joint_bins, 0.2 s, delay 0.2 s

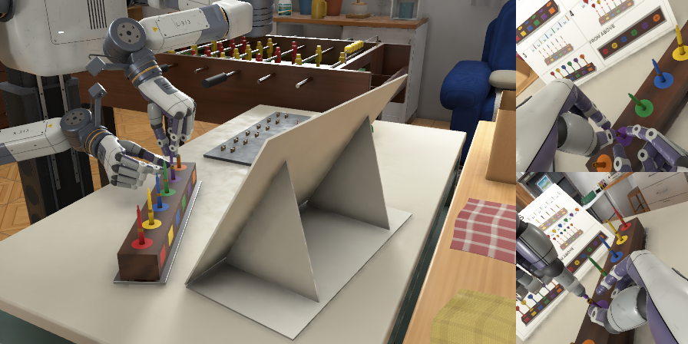R joints -15 18 -41 124 -61 -51 145, 439 -64 78, 77 58 -27, 60 -80 0, 8, tips 15 30 125, 16 63 125, 6 43 74, -10 40 66, -22 39 59. L joints 82 9 -98 111 45 -100 114, 459 -49 114, 0 0 -100, -98 -21 0, 0, tips 17 -36 125, 17 -52 126, 6 -45 64, -10 -42 58, -22 -41 52. Torso joints 657. Base. Camera 1149 -628 448, -58 71 -40, 77 63 0

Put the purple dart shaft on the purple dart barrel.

131 126 127 125 128 128 128 21 128 128 128 128 128 128 128 128 128 128 128 128 128 128 128 128 128 128 128 127 128 129 0 127 128 128 128 127 128 128 128 128 128 128 128 128 128 128 128 128 128 128
